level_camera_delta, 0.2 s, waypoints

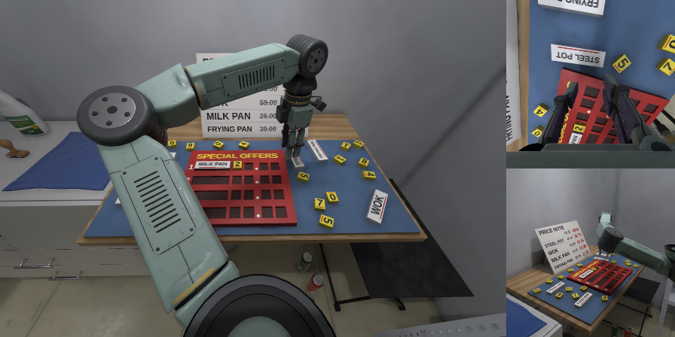R 107 364 443, 0 100 0, 31 0 -95, 42. Base. Head 4 46. Camera 460, 0 72 70, 100 0 0

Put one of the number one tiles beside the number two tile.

R567500508500487499500 B500500500
